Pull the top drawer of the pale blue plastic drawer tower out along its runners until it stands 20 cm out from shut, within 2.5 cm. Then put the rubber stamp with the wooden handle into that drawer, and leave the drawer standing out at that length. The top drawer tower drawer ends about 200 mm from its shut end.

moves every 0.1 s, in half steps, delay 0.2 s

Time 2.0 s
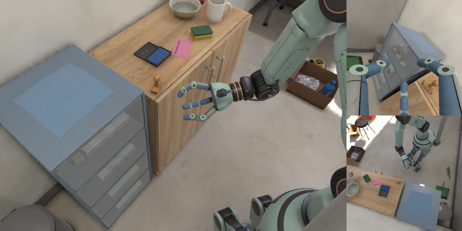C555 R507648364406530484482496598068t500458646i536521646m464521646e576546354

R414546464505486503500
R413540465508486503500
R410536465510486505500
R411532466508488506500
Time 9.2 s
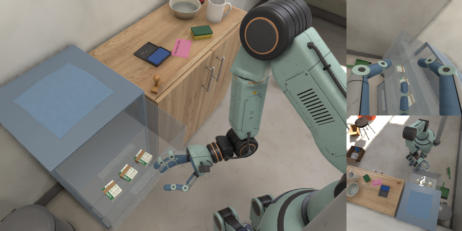C555 R498664316409526468463485592064t500461647i535520646m465520646e549562351

R561470542489498475500
R560462565493502471500
R551460578502508469500
R534454587507514472500
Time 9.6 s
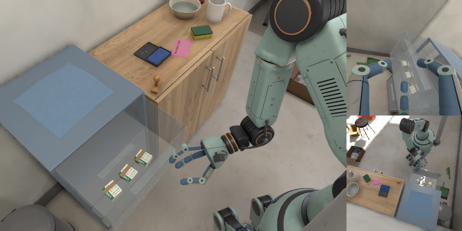C555 R511658323414539466462496592063t500461647i534520646m466520646e565547350

R520448592513520478500
R507448593517522483500
R497452593519522486500
R489462596518522487500
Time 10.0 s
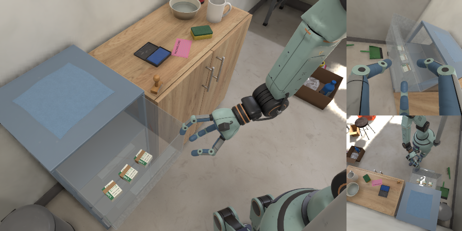C555 R516648343419555481474494596063t500461647i534520646m466520646e579529336

R481472597518522487500
R474484600518520487500
R471492600516520485500
R468500600514520485500
